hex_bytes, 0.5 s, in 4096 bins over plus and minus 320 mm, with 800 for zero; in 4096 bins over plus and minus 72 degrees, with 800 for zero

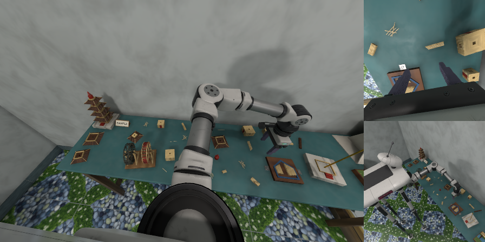R 442 553 332, -1 100 0, 8 0 100, 73. Base. Camera 638, 0 74 67, 100 0 0

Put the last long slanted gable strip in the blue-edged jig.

8F48E38A48018087DE560800800800
